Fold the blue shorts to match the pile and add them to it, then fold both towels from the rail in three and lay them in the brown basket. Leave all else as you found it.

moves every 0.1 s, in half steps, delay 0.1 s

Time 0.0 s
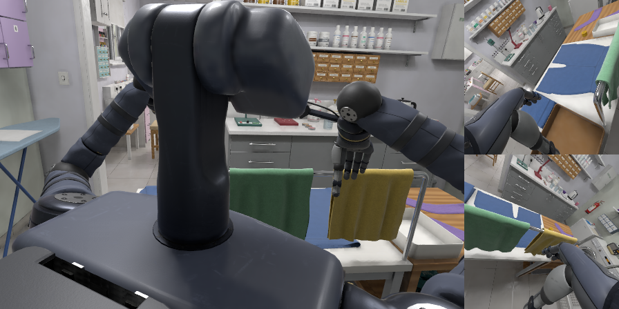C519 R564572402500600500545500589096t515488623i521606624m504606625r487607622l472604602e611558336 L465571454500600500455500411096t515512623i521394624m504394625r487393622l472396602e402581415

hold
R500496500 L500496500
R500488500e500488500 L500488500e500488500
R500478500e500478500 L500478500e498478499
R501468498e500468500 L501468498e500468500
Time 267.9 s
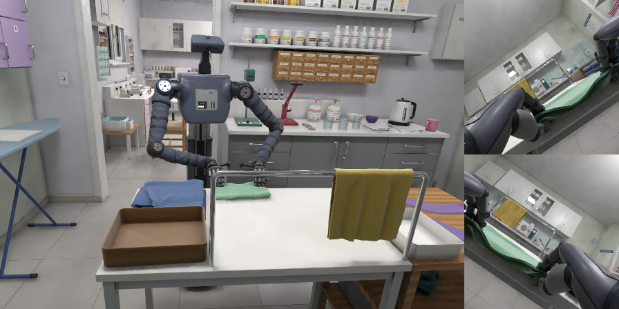C519 R495657585521561424512421440008t515532626i521554627m504556628r487552623l472551609e408622614 L540657589494561421502579561008t515467625i521444627m504445628r486448623l472448609e578608701

Rt503534487i498479492m501489494r502493497 Lt501490498i500507498m500507497r501504498
Rt503536484i497478490m501488494r502493497 Lt502479493i499512495m501510496r502506498
Lt503467486i498517492m501512495r501506497
Lt504464484i498520491m501513494r502507497
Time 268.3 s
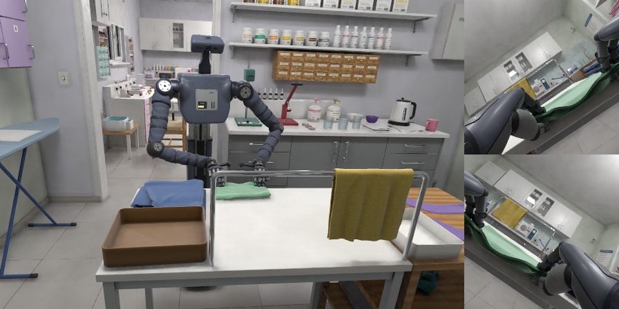C519 R495657584521561424512421440005t516535625i522554627m504555627r487550623l472549609e408622613 L540657589493561421501579561005t515466625i522446627m504446627r487449623l473451609e578608701

Lt504466484
hold
R502506501 Lt505466484r501506497
L500504500
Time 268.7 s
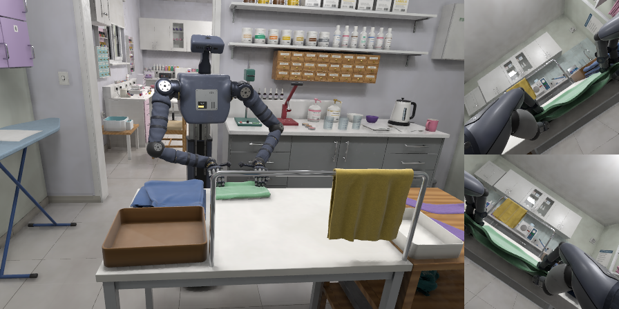C519 R495657584521561424512421440004t517535625i523554627m504556627r487550623l472549609e408622613 L540657589494561421502579561003t513464625i517446626m503446627r488450623l473451609e578608701

hold
hold
R500504500
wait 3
L502504501
hold
L500502500
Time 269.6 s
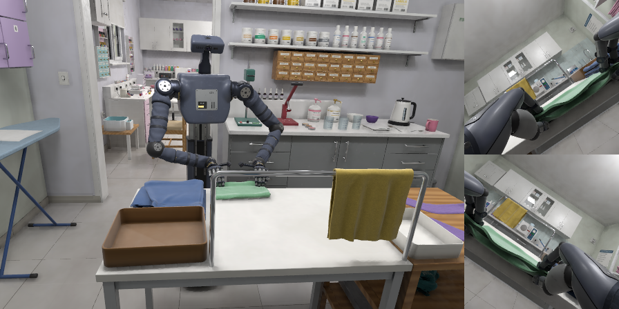C519 R495657584521561424512421440004t517535625i523554627m504555627r487550622l472549609e408622613 L540657588493561421502579561003t513464625i517446626m503447627r487450622l473451609e579608701

R502504501
hold
R500504500
hold
hold
R500504500 L500502500
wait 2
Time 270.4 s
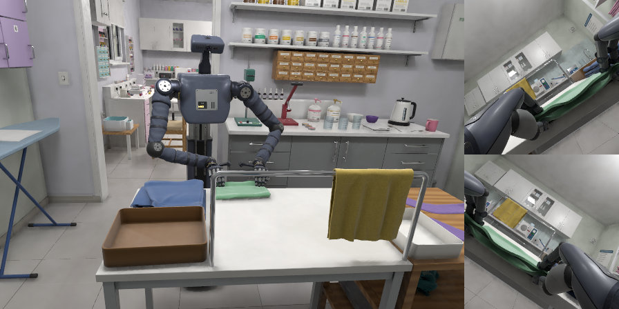C519 R495657584521561424512421440004t517536625i523554627m504555627r487549622l472549609e408622613 L540657588493561421502579561003t513464625i517446626m503447627r487450622l473451609e579608701

Li502521491
R500500500 L502498501
R501492498 L500492500503498503500
R501482496504500501500 L501482498
R501472496506500502500r501496498e495490482 L501472496504500501500
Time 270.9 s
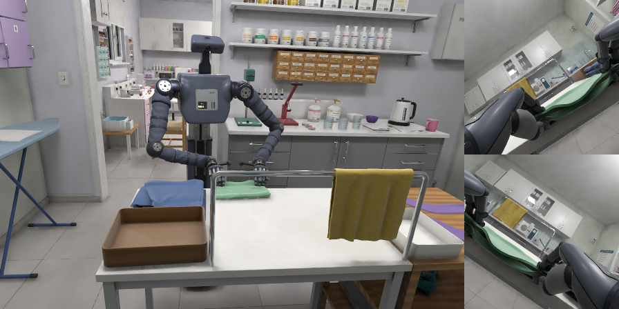C519 R495655584521562424513422439004t517536625i523554627m504555627r488547622l472549609e408621613 L540655588493562422500578563003t514464625i521446626m503447627r488452622l473451609e579608702

R502462494506500502500t502533485 L502462494506500500500
R500456492506498502500 L502456492506500500500
R501452488506500502500 L501452488506500500500
R502452486506500502500 L502452486508500502500
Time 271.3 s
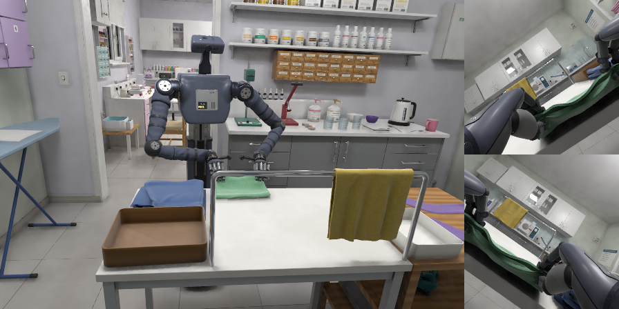C519 R495647583521566428514425436004t517536625i523554627m504555627r488546621l472549609e406619609 L540647587493566425500575566003t515464625i521446626m503447627r488454620l473451609e581605704

R503454484506500500500e496482478 L503452484508500502500
R501454482506500500500 L501452482506500500500
R501454482506500502500 L502454480506500500500
R502454480506500502500 L502454480506500502500
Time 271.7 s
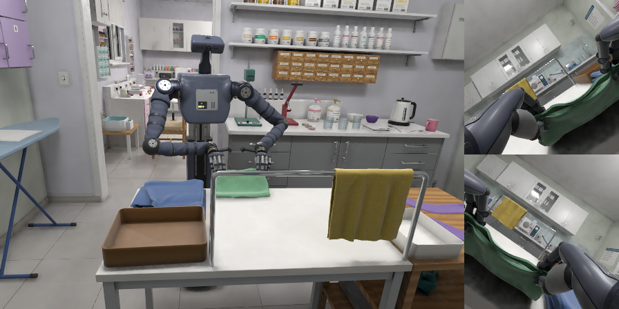C519 R495637579520569431514428432004t517536625i523554627m504555627r488546621l472549609e405616605 L541637583493570428500572570003t515465625i521446626m503447627r488454620l473451609e585601701

R502454480506500500500 L502454480506500502500
R502454480506500500500e502482478 L502454480508500500500
R502454480506500500500e503480476 L502454480508500500500
R502454478506500502500e504482478 L504454480506500500500
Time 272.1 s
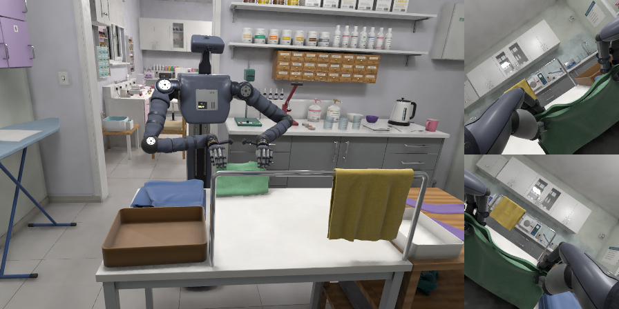C519 R496627575520573435514432428004t517536625i523554627m504555627r488546621l472549609e405612601 L541627579492573432499568573003t515465625i521446626m503447627r488454620l473451609e590595695

R502456480506500502500e506482481 L504456480506500500500
R501454482506500500500 L502456480508500502500
R502454480506500500500 L502454480508500502500m502512494
R502456478508500502500 L502454480506500500500
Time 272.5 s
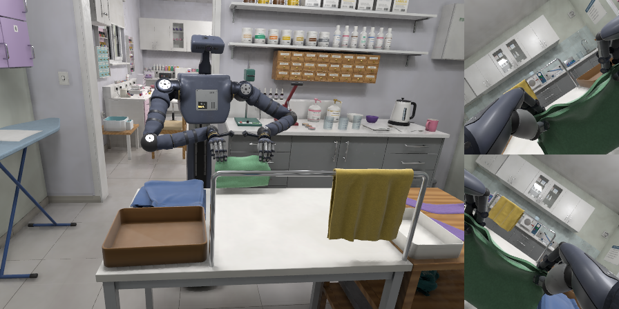C519 R496618571520576438515435425004t517536625i523554627m504555627r488546621l472549609e406609597 L541618575492576436499564576003t515465625i521446626m503447626r488454620l473451609e595589688

R504456480508500502500 L502456480506500500500
R504454480506500500500e510478480 L502456480508500502500
R502456478506500500500e508476479 L502454478508500502500
R502456478506500502500e508478479 L502454478506500500500
